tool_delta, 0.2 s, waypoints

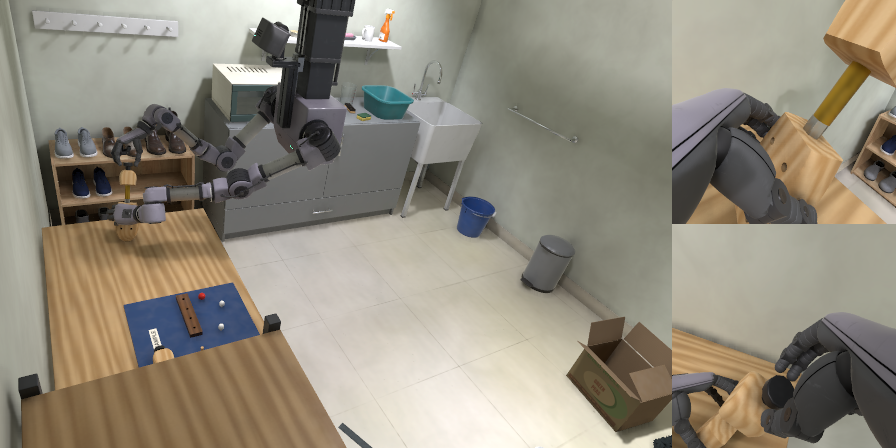R -648 911 1622, 7 91 -41, -88 -15 -46, 41, tips 15 19 125, 23 75 125, 5 74 125, -11 40 66, -27 38 59. L -632 1091 1540, -23 69 69, 97 15 18, 75, tips 16 -1 124, 25 -91 126, 5 -91 125, -15 -92 121, -34 -75 112. Base. Camera 1200, 10 54 84, 98 -18 0

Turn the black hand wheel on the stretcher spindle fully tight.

R499499501500501452499t500500500i500500500m500501499r500500500l499500500 L500500500500501500486t500464496i499519499m500506500r500501500l502510500 B500500500
